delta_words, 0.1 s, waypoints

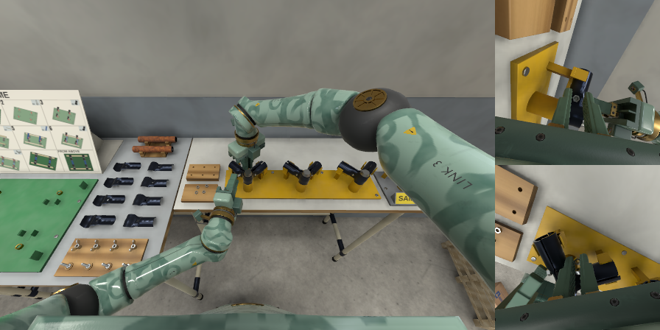R -1 501 415, 1 100 0, 77 -1 64, 9. L -44 510 362, 19 8 98, -10 -99 10, 18. Base. Head 0 50. Camera 585, 0 77 64, 100 0 0

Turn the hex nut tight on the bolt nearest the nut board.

R left 4 near 4 ccw 1 close 9 L right 0 tipaway 0 B500500500 E502500
